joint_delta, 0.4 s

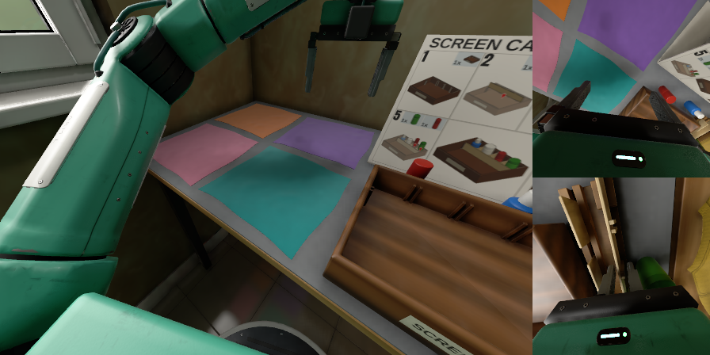R joints 49 127 -23 135 129 -94 46, 253 -444 33, 0 0 -100, -39 -92 0, 22. L joints 119 8 -75 70 -67 115 -108, 542 -27 188, 0 0 -100, 0 -100 0, 110. Torso joints 258. Base. Head 14 40. Camera 135 19 278, 74 19 -65, 25 -97 0

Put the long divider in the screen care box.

R498499501499500500500478 E499500
